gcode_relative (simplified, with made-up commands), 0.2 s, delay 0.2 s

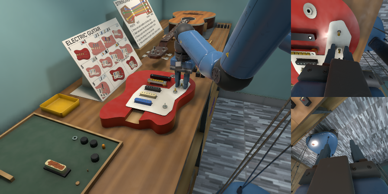R 355 -386 114, 1 0 -100, -5 -100 0, 60. L 472 -23 64, 0 0 -100, -97 -25 0, 27. Base. Camera 8 630 529, 61 -57 -55, -70 -71 -4

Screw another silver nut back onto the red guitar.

T2 G91 G1 X0.3 Y-0.1 Z0.6 A0.0 B0.0 C17.0 S27.0
